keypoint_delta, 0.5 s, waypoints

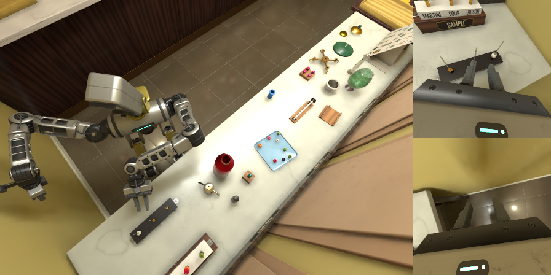R -726 935 95, -30 91 -27, -67 0 74, 45. L -255 940 36, 14 62 -77, -98 -1 -18, 27. Base. Camera 1905, 3 92 38, 100 -4 0

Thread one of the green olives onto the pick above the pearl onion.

R500500500 L633401608503502501502502502 B500500500
